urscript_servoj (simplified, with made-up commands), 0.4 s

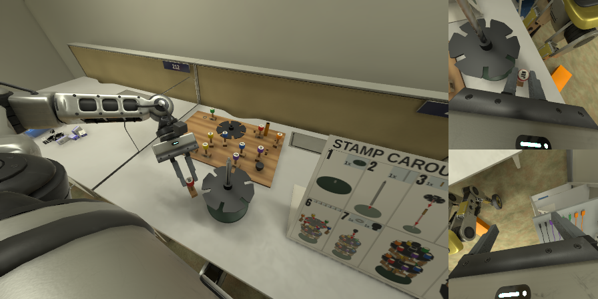R joints 105 33 64 108 72 102 34, 57 -572 282, 0 0 -100, 0 -100 0, 110. L joints 64 86 -80 119 -55 77 -96, 263 253 121, -32 -61 -73, -88 48 -1, 22. Torso joints 351. Base. Head 31 45. Camera 109 43 477, 61 37 -70, 52 -85 0
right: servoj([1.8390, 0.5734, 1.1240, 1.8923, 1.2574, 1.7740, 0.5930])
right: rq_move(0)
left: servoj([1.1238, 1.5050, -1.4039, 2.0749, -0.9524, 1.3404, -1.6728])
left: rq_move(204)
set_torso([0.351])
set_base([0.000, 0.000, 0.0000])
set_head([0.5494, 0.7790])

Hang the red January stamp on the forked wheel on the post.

right: servoj([1.8400, 0.5740, 1.1225, 1.8920, 1.2566, 1.7748, 0.5922])
left: servoj([1.2372, 1.3917, -1.5042, 2.1121, -0.9877, 1.3658, -1.6396])
left: rq_move(252)
set_base([0.000, 0.000, 0.0001])
set_head([0.5473, 0.7791])
